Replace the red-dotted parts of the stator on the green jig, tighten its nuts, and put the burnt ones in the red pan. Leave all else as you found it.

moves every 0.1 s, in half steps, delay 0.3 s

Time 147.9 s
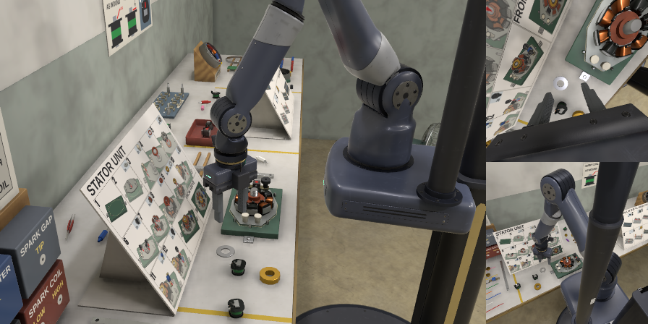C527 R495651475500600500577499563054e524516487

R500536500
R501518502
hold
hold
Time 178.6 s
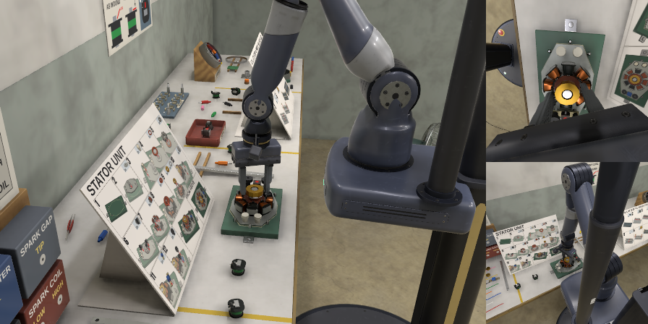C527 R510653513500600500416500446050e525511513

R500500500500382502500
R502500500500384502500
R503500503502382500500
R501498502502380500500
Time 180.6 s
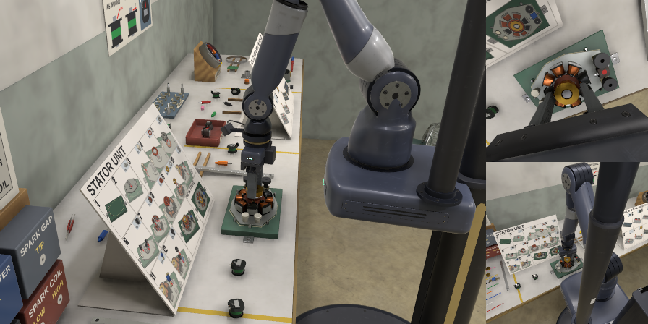C527 R510653513500600500526500597050e526511512

R502500500500550500500
R502498500500594500500
R502498500500614500500
R502498500498618500500
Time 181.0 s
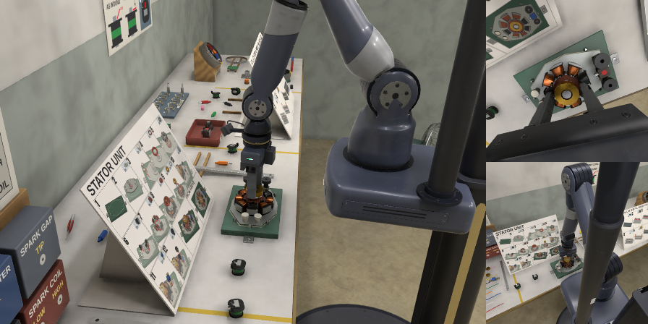C527 R510653512500600500534500594043e525511512

R502498500498616500494
R502498500500616500500
R502498500500620500500
R502500500500618500500
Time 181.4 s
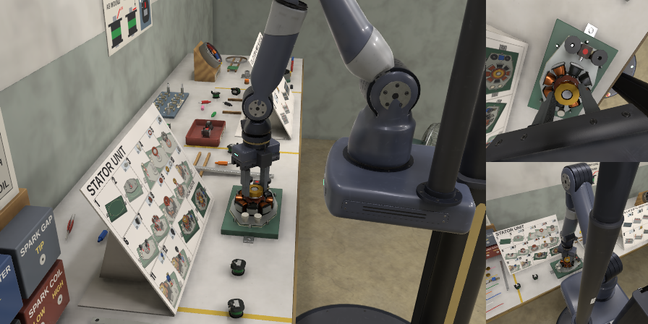C527 R510653512500600500593500538043e525511513

R502500500500618500500
R502500500500618500500
R502500500498618500500
R502500500498618500500
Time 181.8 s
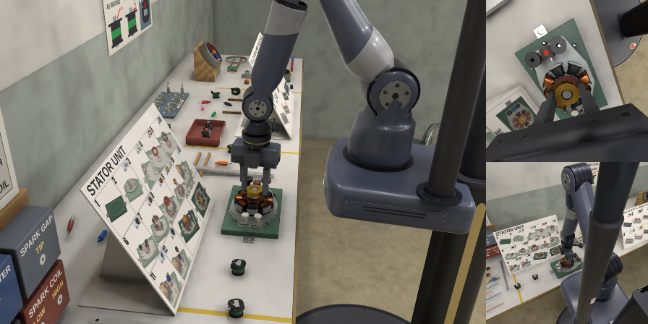C527 R510653512500600500587500451042e525511512

R502500500498620500500
R502500500498618500500
R502500500498616500500
R502500500498618500500
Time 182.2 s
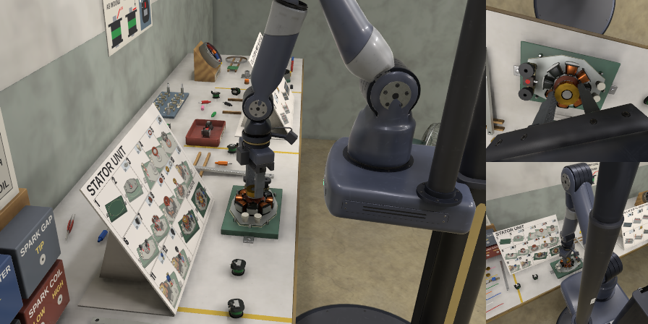C527 R510653512500600500516500401042e525511512

R502500500498620500500
R502500500498618500500
R502500500498616500500
R502498500500620502500
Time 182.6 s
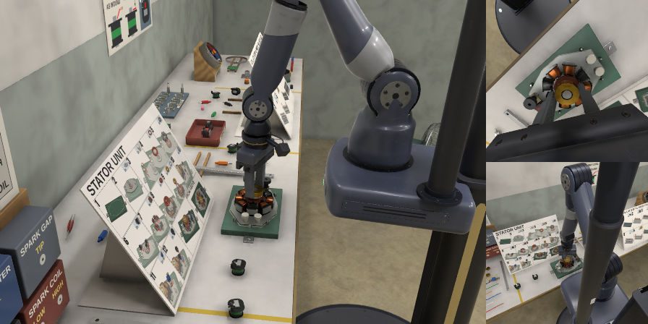C527 R510653512500600501433501426042e525511512

R502498500500618500500
R502500500500618500500
R502498500500620500500
R502498500500620500500
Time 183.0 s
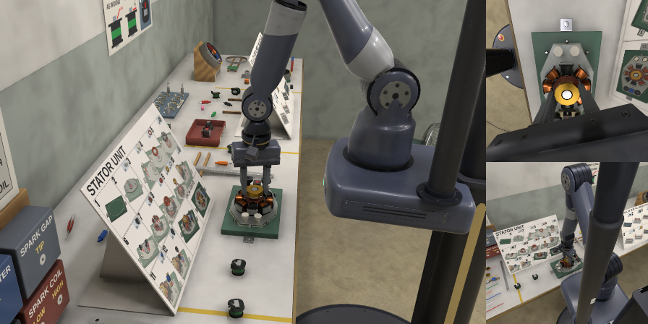C527 R510653512500600500401500515042e525511512

R502498500500616500500
R502498500500602500514
R502498500500518500508
R502498500500430500500
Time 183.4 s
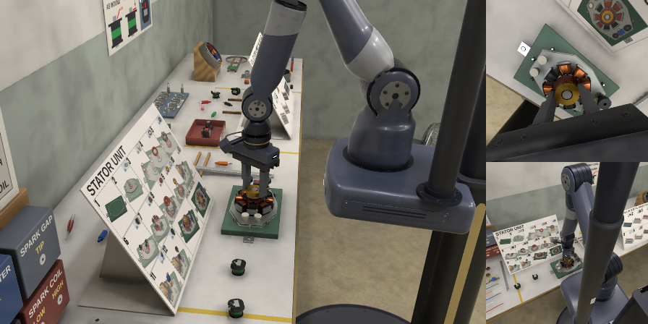C527 R510653512500600500442500581042e525511512

R500500500500390502500
R500500502500382502500
R501500502500382500500
R502498500500380500500
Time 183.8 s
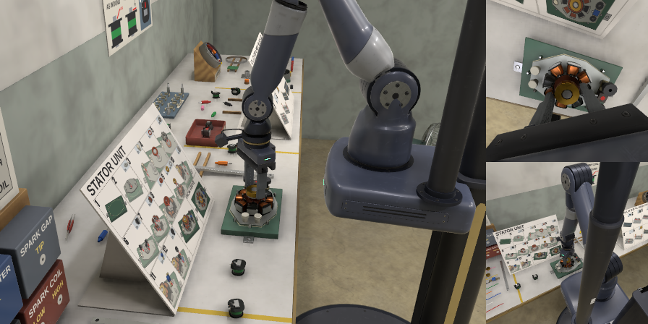C527 R510653512500600500437500578050e525511512

R502498500500380500500
R502500500500380500500
R500500500500380500500
R500500500500382500500
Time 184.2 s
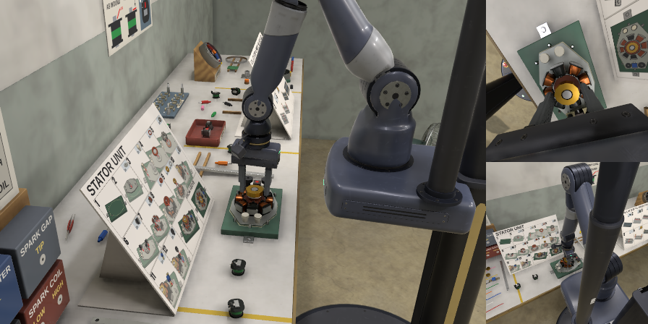C527 R510653512500600500401500489050e525511512

R501498502500382500500
R501498502500384500500
R502500500500382502500
R502500500500382502500
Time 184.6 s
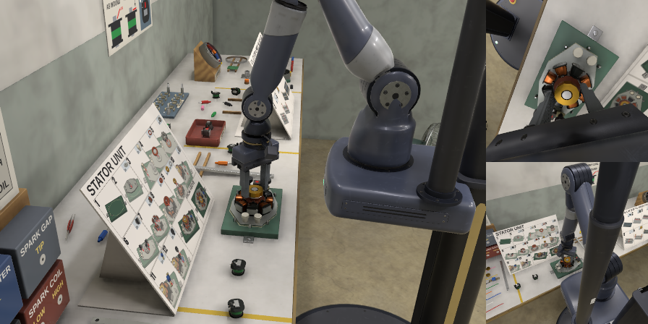C527 R510653512500600500438500422050e525511512

R502500500500380500500
R500498502500380500500
R500498500500384500500
R502500500502382500500
